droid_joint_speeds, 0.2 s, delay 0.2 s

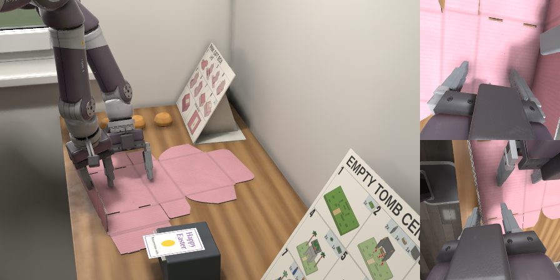R joints -19 31 45 101 -30 -13 -49, 375 -55 925, 18 18 -97, 97 13 21, 48. L joints -11 55 41 63 61 29 -135, 466 11 870, 0 -43 -90, -100 0 0, 94. Torso joints 849. Base. Camera 174 -1297 1673, 32 83 -46, 93 -36 1

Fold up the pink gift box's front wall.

[-0.11, -0.24, 0.63, -0.68, 1.52, 0.27, -1.41, 0.53, 0.00, 0.00, 0.00, 0.00, 0.00, 0.00, 0.00, 0.00, 0.000, 0.000, 0.000, 0.00]
